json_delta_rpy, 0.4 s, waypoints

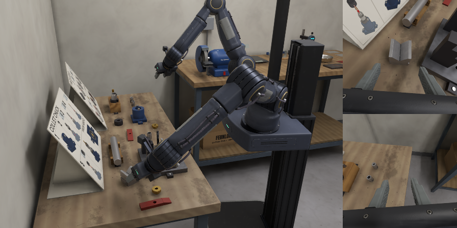R 473 -359 1046, 31 -67 -68, -91 -42 0, 42. L 571 400 911, 43 -56 -71, -80 -61 0, 74. Base. Camera 510 1313 1542, -5 -91 -40, -100 6 0

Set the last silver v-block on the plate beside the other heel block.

{"right": {"position": {"x": 0.3, "y": -0.1, "z": -0.2}}, "left": {"position": {"x": 24.5, "y": -31.6, "z": -38.0}, "rotation": {"roll": 0.2, "pitch": 0.0, "yaw": 0.1}}}
